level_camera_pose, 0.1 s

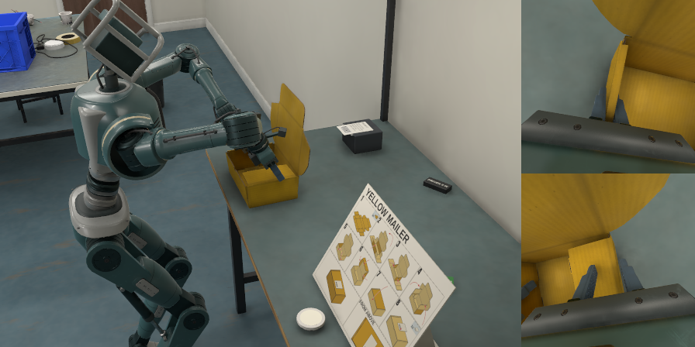R 11 990 1686, 43 89 16, 30 2 -95, 42. L -65 1055 1906, 41 91 13, 29 0 -96, 9. Base. Camera 1090, -2 51 86, 100 4 0
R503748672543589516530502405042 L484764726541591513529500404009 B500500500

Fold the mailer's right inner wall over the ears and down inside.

R503749672542589514530501405042 L484765727540591512530500404000
